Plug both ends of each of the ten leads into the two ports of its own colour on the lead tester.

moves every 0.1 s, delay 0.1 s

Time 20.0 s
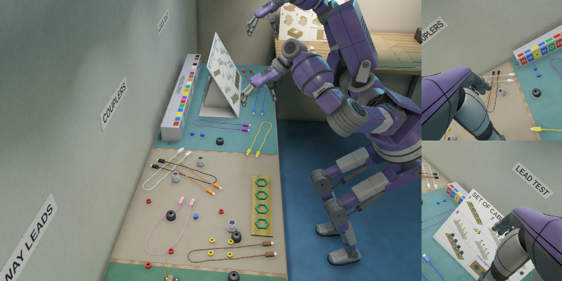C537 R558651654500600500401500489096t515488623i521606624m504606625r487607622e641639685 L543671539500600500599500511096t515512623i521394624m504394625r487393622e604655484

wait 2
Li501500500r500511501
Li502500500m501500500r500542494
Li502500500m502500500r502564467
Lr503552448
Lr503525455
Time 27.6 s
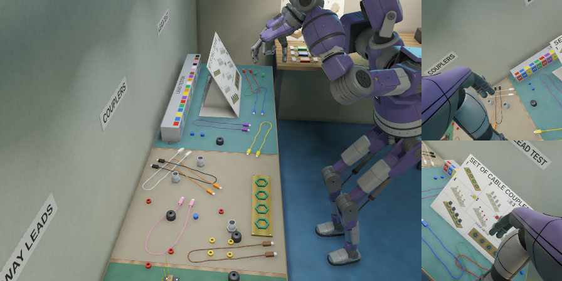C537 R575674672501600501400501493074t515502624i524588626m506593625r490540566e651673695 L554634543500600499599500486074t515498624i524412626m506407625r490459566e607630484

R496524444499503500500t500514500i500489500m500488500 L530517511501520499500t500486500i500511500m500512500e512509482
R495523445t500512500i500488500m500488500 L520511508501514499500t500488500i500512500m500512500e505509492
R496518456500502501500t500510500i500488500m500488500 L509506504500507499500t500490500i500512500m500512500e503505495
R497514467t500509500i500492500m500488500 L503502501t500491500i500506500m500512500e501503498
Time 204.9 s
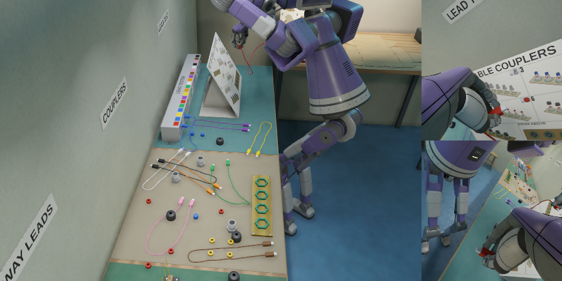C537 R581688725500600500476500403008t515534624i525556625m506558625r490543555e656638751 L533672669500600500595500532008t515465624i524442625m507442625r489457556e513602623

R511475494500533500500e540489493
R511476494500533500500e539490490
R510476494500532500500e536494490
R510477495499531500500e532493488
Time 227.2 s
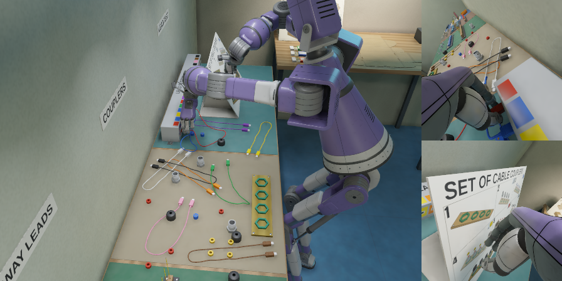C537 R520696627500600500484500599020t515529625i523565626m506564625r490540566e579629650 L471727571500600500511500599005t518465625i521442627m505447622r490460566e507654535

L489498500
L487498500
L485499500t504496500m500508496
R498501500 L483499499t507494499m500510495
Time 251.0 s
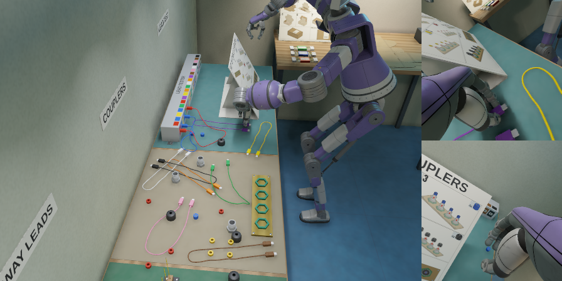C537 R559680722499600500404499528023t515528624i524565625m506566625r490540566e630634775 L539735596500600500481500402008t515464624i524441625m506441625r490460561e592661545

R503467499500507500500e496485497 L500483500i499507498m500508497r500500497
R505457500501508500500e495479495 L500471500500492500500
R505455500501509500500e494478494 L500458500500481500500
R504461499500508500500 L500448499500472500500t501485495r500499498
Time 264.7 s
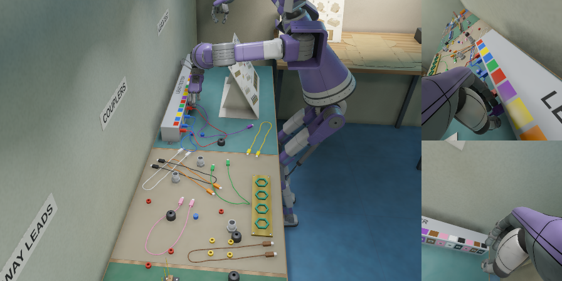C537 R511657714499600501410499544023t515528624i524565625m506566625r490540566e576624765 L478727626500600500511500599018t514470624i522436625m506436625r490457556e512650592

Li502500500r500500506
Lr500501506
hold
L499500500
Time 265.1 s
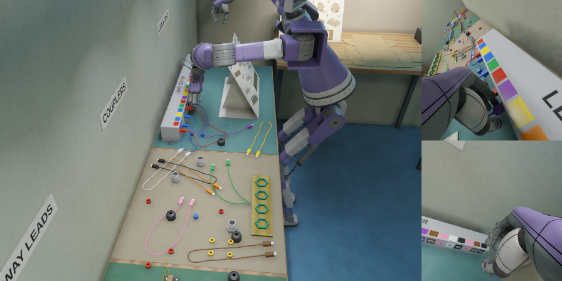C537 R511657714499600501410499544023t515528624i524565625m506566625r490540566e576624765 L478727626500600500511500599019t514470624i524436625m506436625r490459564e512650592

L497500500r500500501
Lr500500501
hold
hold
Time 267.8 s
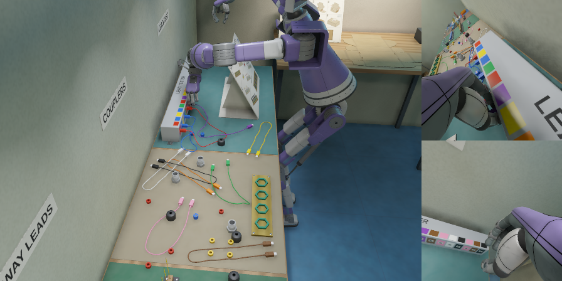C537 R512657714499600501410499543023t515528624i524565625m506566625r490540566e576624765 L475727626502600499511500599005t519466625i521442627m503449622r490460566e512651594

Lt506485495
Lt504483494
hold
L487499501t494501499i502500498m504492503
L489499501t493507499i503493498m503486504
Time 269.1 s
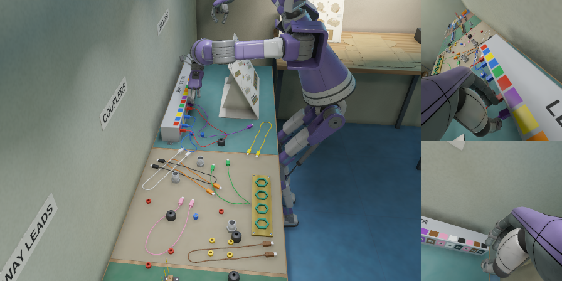C537 R511657714499600501410499543023t515528624i524565625m506566625r490540566e576624765 L478719626500600500511500599024t515471624i524435625m510427627r490460566e512645589

L504487500m497508499
L502493500
hold
L500500500
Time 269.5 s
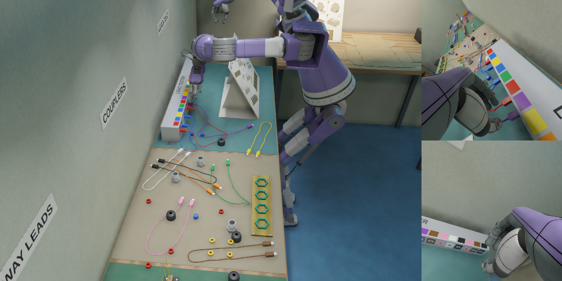C537 R511657714499600501410499544023t515528624i524565625m506566625r490540566e576624765 L479715626500600500511500599020t515471624i523436625m507435626r490460566e512643588

hold
R499500500500499500500 L500500499500501500500t500501501i500498501m500499500
R498500500500495500500 L502497497500505500500
R496500501500491500500 L504492494500512500500i500499500
R494500501500489500500 L507485490500521500500
R494500500500489500500 L509479486500529500500e508477469
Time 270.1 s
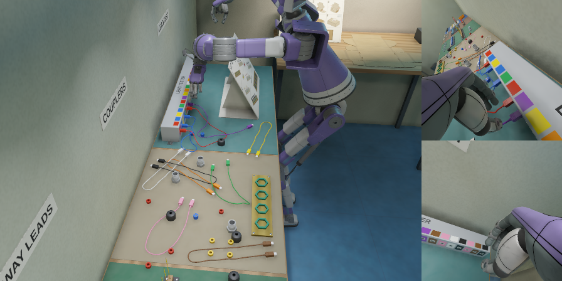C537 R509657715499600500407499536023t515528624i524565625m506566625r490540566e577625766 L480713624500600500522500598022t515472625i523434625m507434626r490460566e513639583

R496499500500492500500 L511477483500533500500e513472461
R499499500 L511477482500534500500
L511477482500534500500
L512477482500535500500
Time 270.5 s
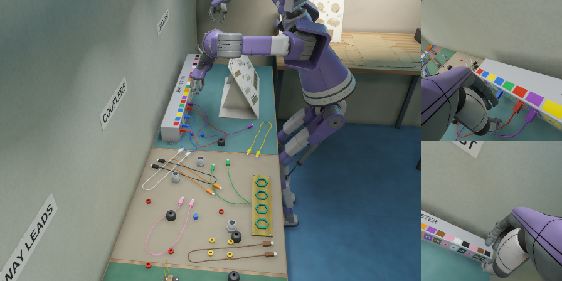C537 R508657715499600500404499527023t515528624i524565625m506566625r490540566e578625766 L485703618500600500564500577022t515472625i523434625m507434626r490460566e519630566

L512476483500535500500
L511475483500535500500e535489453
L511476483500534500500e540492453
R500500500 L511477482500534499500
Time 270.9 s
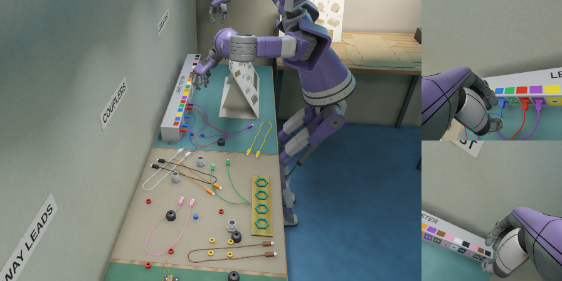C537 R508657715499600500404499527023t515528624i524565625m506566625r490540566e578626766 L489694611499600500593500537022t515472625i523434625m507434626r490460566e533625546

L511477483500534500500
L511479483500532500500
L509482487500526500500
L505488492500517500500
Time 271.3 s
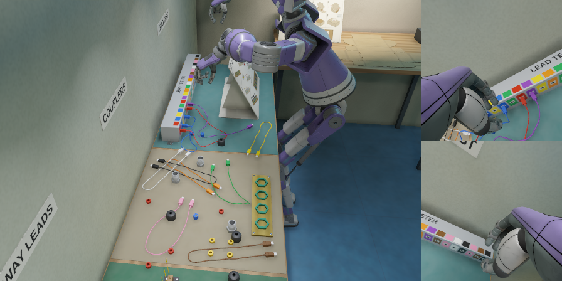C537 R508657715499600500404499527023t515528624i524565625m506566625r490540566e578626766 L494684604499600501600501492022t515472625i523434625m507434626r490460566e551629531

L502494496499509500500
hold
hold
hold
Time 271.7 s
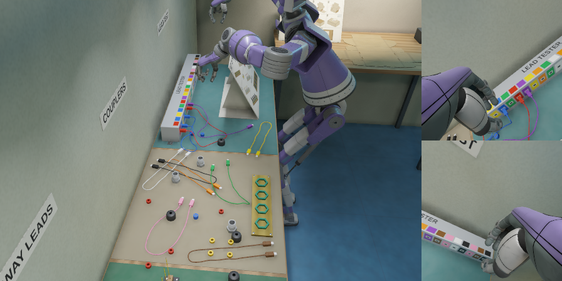C537 R508657715499600500404499527023t515528624i524565625m506566625r490540566e578626766 L495682602499600500598501480022t515472625i523434625m507434626r490460566e553630529

B499500504
B495499516
B490498534
B484497551
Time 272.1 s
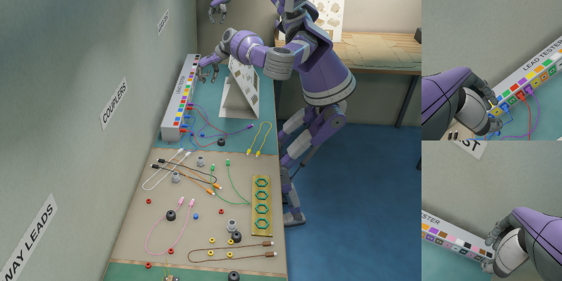C537 R506657710499600500403499523023t515528624i524565625m506566625r490540566e575626765 L498682597500600500599500485022t515472625i523434625m507434626r490460566e560630527

B481496562
B479495568
B479495568
B481495565
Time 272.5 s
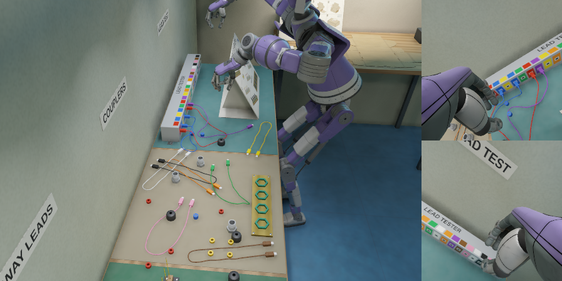C537 R505657691499600500400499505023t515528624i524565625m506566625r490540566e561626757 L517682578499600500600501503022t515472625i523434625m507434626r490460566e591630521

B484496554
B488497539
B493499522
hold
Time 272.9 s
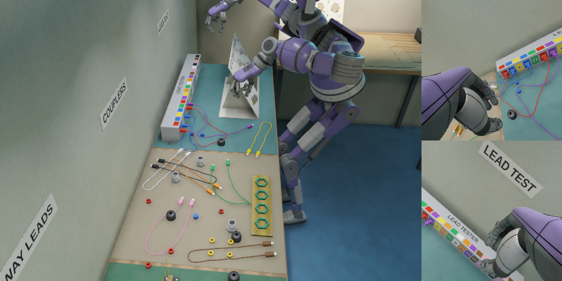C537 R506657678499600500400499492023t515528624i524565625m506566625r490540566e553626751 L532682568499600500599501515022t515472625i523434625m507434626r490460566e612630520

hold
hold
hold
hold
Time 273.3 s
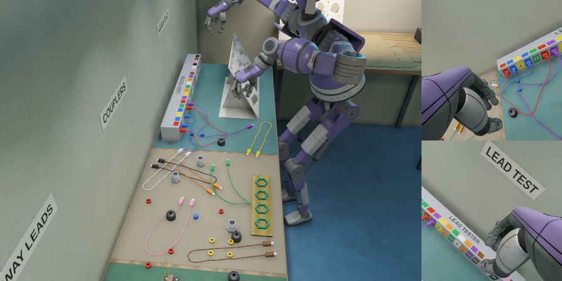C537 R505657678499600500400499492023t515528624i524565625m506566625r490540566e553626751 L531682568499600500599501515022t515472625i523434625m507434626r490460566e611630520

hold
hold
L501506503500504500500
L504513508500510500500
L508524515500518500500
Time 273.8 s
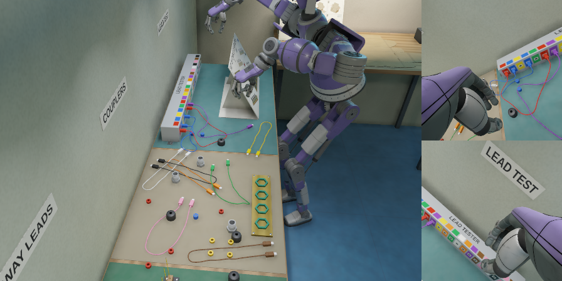C537 R505657678499600500400499492023t515528624i524565625m506566625r490540566e553626751 L532684569499600500599501512022t515472625i523434625m507434626r490460566e612631520

L510532520500525500500
L511537523500529500500
L512539525500531500500
L513540525501531500500e493508500
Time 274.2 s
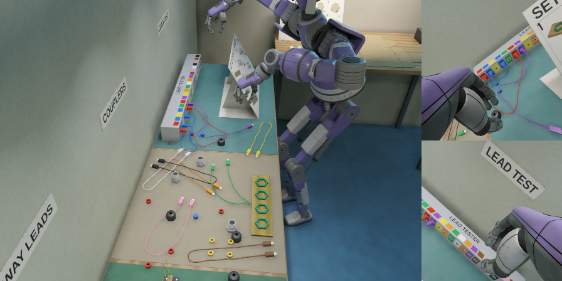C537 R505657678499600500400499492023t515528624i524565625m506566625r490540566e553626751 L536697577500600500597500476022t515472625i523434625m507434626r490460566e612637519

L512539525501531500500
L512540525501531500500e483510502
L511539524500529500500e479514503
L510539519500524500500e480518504
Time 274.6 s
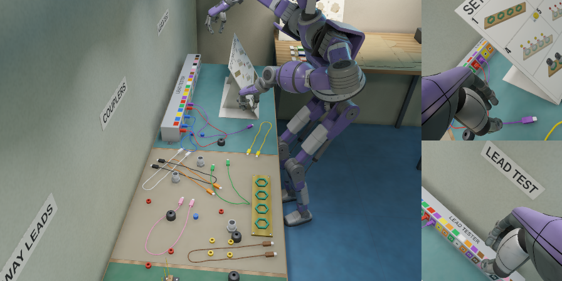C537 R505657678499600500400499492023t515528624i524565625m506566625r490540566e553626751 L541713588500600501578500437022t515472625i523434625m507434626r490460566e605641520

L507536514500518500500e482516504
L504526507501510500500
L501516503
L500507500
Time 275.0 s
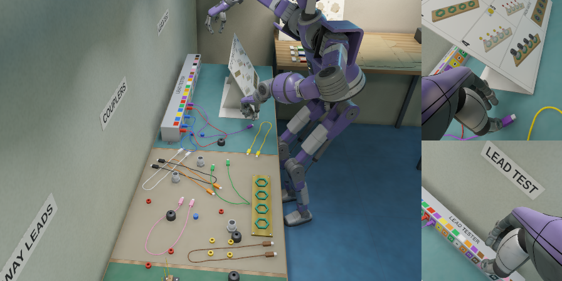C537 R505657678499600500400499492023t515528624i524565625m506566625r490540566e553626751 L543726593500600501562501421022t515472625i523434625m507434626r490460566e600646521

hold
hold
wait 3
L499500500
hold
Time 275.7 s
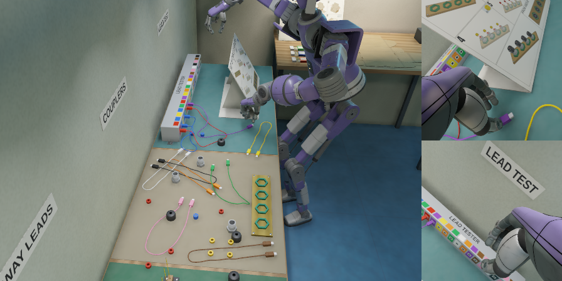C537 R505657678499600500400499492023t515528624i524565625m506566625r490540566e553626751 L543727593500600501562501421022t515472625i523434625m507434626r490460566e600646521

hold
hold
L500503500499499500500
L500507500
L499513500499498500500
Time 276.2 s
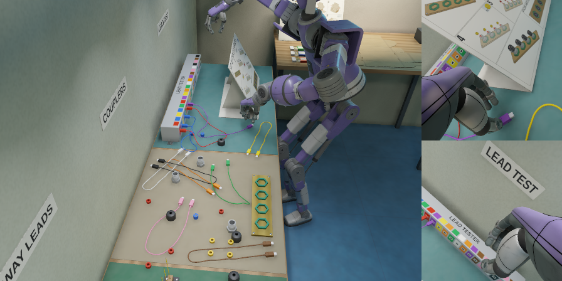C537 R505657678499600500400499492023t515528624i524565625m506566625r490540566e553626751 L543728593500600500563500422022t515472625i523434625m507434626r490460566e599647522

L499517499499498500500
L500516499
L500513500
L500509500
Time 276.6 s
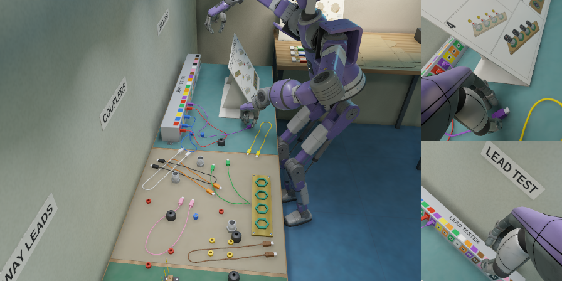C537 R505657678499600500400499492023t515528624i524565625m506566625r490540566e553626751 L543735592500600499564499423022t515472625i523434625m507434626r490460566e598650522

L500506500
L500503500
hold
hold
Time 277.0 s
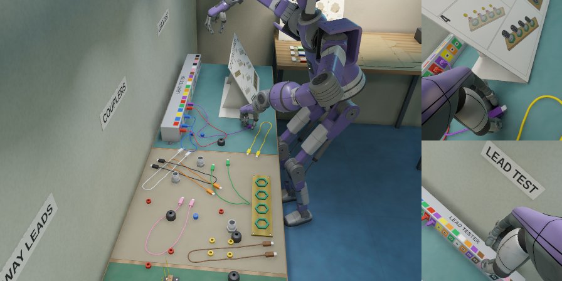C537 R505657678499600500400499492023t515528624i524565625m506566625r490540566e553626751 L543736592500600499564499423022t515472625i523434625m507434626r490460566e597651523

Lt500496499i500502500m500504499
Lt500493499i500504500m500506499
Lt500494500m500505500
Lt500496500i500504500m500504500
Lt500497500i500504500m500504500
L500500500500499500500t500501500i500504500m499500500
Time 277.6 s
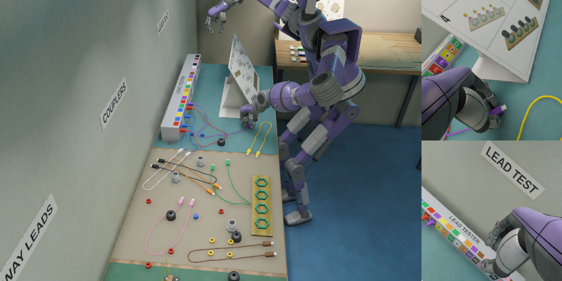C537 R505657678499600500400499492023t515528624i524565625m506566625r490540566e553626751 L543736592500600499564499423012t515466625i523439625m507440625r490460566e597651523

Li500505500
Lt500497499i500501500m500502499
Lt501489497i500502499m500505498r500500498
Lt502483495i499504498m500508497r500500497
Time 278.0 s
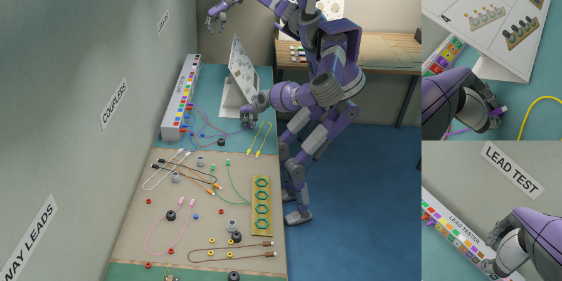C537 R505657678499600500400499492023t515528624i524565625m506566625r490540566e553626751 L543736592500600499565500424011t515467625i524442626m506441625r490460566e597651522

Lt502483494i499506497
L500497500t501485495i499507497m500508497r500500497
L500492500r500500497
L497484498500499500500
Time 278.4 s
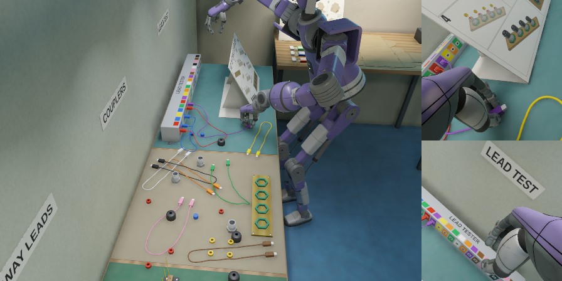C537 R505657678499600500400499492023t515528624i524565625m506566625r490540566e553626751 L543736592500600499565499424008t515464624i524441625m507441625r490460562e598651522

L492476495500496500500i498507498r500500497
L481470490500490500500
L472466485501485500500r500499497e503485498
L468465482501483500500e499484500
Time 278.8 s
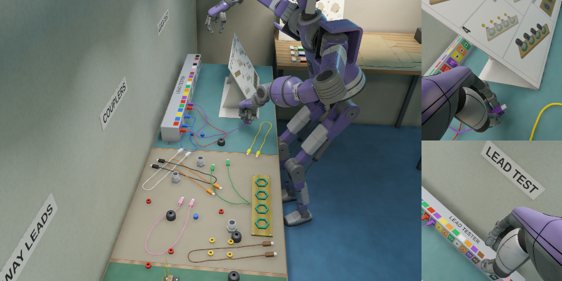C537 R505657678499600500400499492023t515528624i524565625m506566625r490540566e553626751 L538725590500600499571500430008t515464624i523441625m507441625r490459559e599646521

L466464481500482501500
L467463483500481501500r500499498
L467462485500481500500
L467462487500481500500
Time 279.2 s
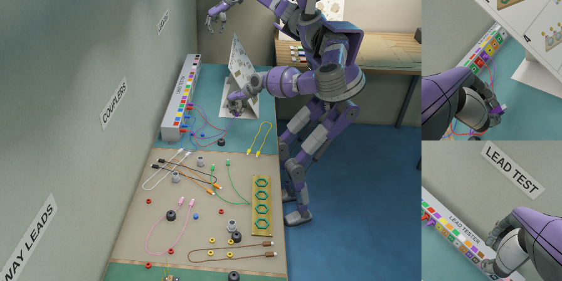C537 R505657678499600500400499492023t515528624i524565625m506566625r490540566e553626751 L524710582500600500587501451008t515464624i523441625m507441625r490458556e598640522

L467462489500481500500
L468461491500480500500e483480508
L468459493500479500500
L469460494499479501500
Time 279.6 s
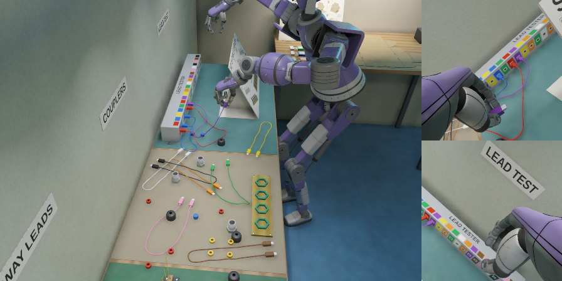C537 R505657678499600500400499492023t515528624i524565625m506566625r490540566e553625751 L511694578500600501597500477008t515464624i523441625m507441625r490458556e591633525

L469461494499479501500
L470459495500479500500
L472458498500477500500m499509496r499499500e476474521
L481458509500473500500
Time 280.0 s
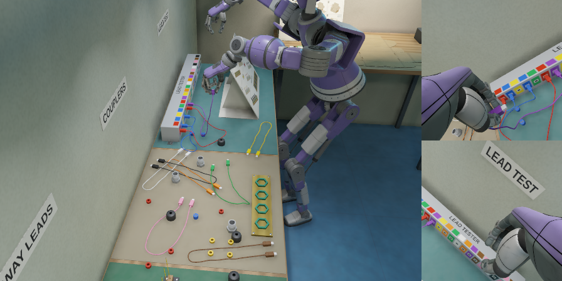C537 R505657678499600500400499492023t515528624i524565625m506566625r490540566e553626751 L498677576500600501600500508008t515464624i523441625m507441625r490458556e581624532

L494461522499469500500
L509467534499469500500
L519476539499471500500
L518486532499479500500
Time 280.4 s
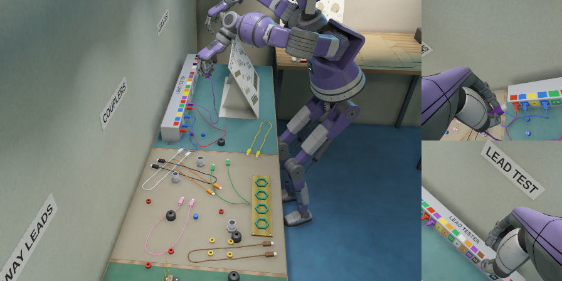C537 R505657678499600500400499492023t515528624i524565625m506566625r490540566e553626751 L497663585500600500588500548008t515464624i523441625m507441625r489457556e572613545

L512492521500486500500e490485520
L505497509500493500500
L502499503
hold
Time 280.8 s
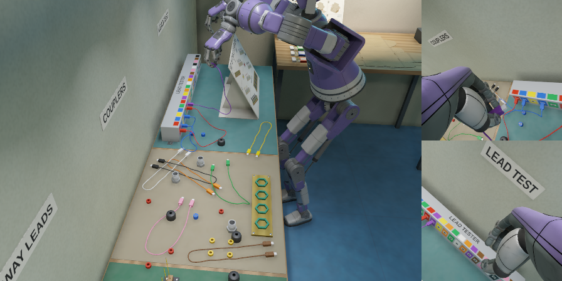C537 R505657678499600500400499492023t515528624i524565625m506566625r490540566e553626751 L501659593499600499578501563008t515464624i523441625m507441625r489457556e569609550

hold
hold
hold
L500501500
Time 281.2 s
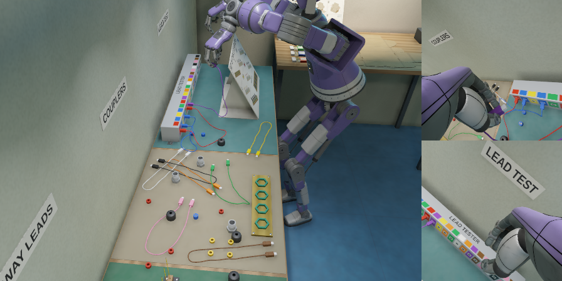C537 R505657678499600500400499492023t515528624i524565625m506566625r490540566e553626751 L501659593499600499578501563008t515464624i523441625m507441625r489457556e569609550

hold
hold
hold
hold
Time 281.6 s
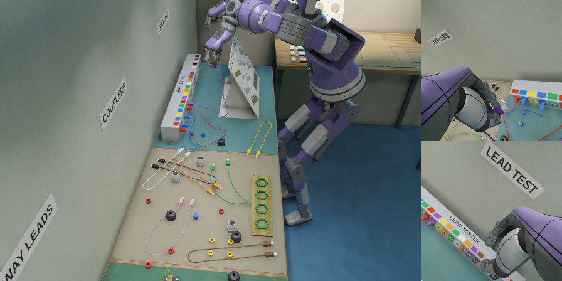C537 R505657678499600500400499492023t515528624i524565625m506566625r490540566e553626751 L501660593499600499578501563008t515464624i523441625m507441625r489457556e569609550

hold
B501498494
B502495482
B503491467
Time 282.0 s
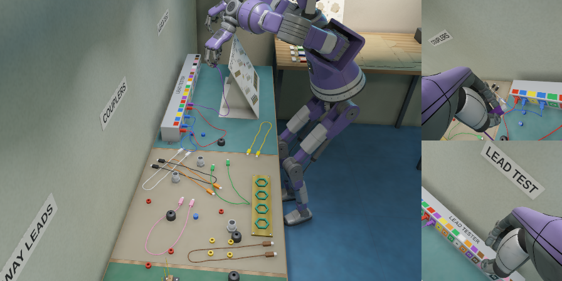C537 R505657680499600500400499493023t515528624i524565625m506566625r490540566e555626753 L501660594499600500578501562008t515464624i523441625m507441625r489457556e567609552

B505487453
B506484441
B507481431
B507480425
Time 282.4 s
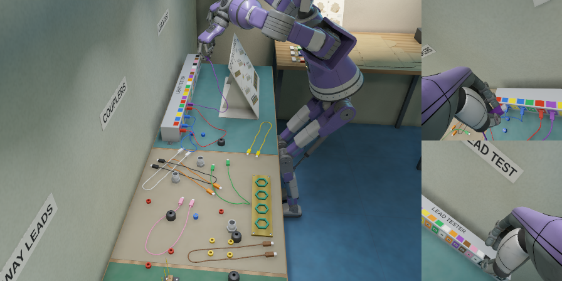C537 R508657702499600500400499508023t515528624i524565625m506566625r490540566e569626769 L491660618499600500586501550008t515464624i523441625m507441625r489457556e549609568

B507479423
B507479422
B507480429
B506482434
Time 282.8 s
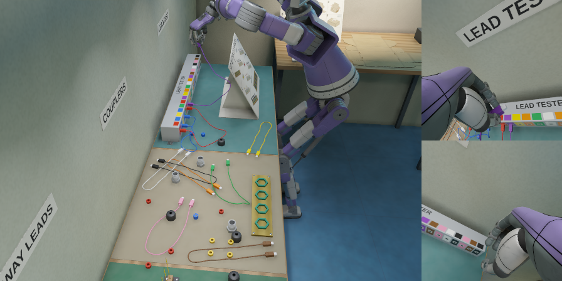C537 R518657734499600500404499529023t515528624i524565625m506566625r490540566e592626786 L484660656499600500595501530008t515464624i523441625m507441625r489457556e529609594

B505485445
B504489458
B503493473
B501497489
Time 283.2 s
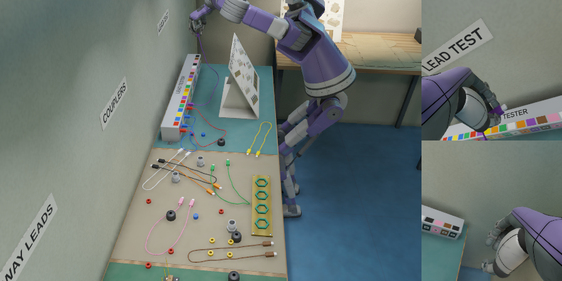C537 R529657754499600500410499543023t515528624i524565625m506566625r490540566e607626794 L483660682499600500599501516008t515464624i523441625m507441625r489457556e520609612

hold
hold
hold
hold
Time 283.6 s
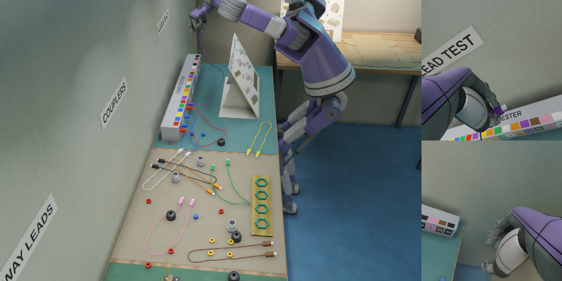C537 R529657755499600501410499544023t515528624i524565625m506566625r490540566e607626794 L483660683499600500599501515008t515464624i523441625m507441625r489457556e520609612

hold
hold
hold
hold
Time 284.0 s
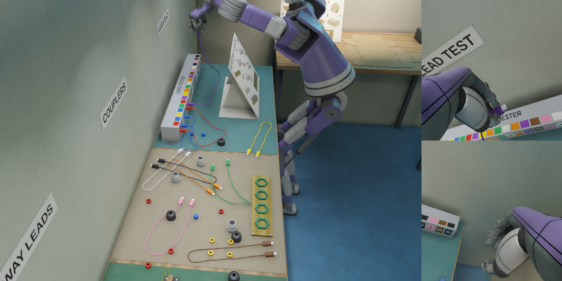C537 R529657755499600501410499544023t515528624i524565625m506566625r490540566e607626794 L483660683499600500599501515008t515464624i523441625m507441625r489457556e520609612

Lt501487496i500507498m499510496
hold
L500502500500498500500t501484494i499508497m499511494
L501509500500494500500t501481493
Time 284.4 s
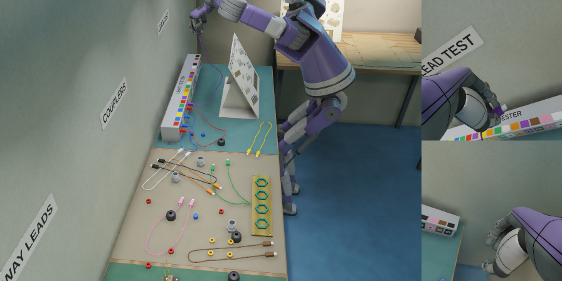C537 R529657755499600501410499544023t515528624i524565625m506566625r490540566e607626794 L483660683499600500599501515008t516465624i524442625m506442625r489457556e520609612

L501519499500487500500
L502532499500478500500m499509495
L502542499500471500500
L503549499500467500500e490519531
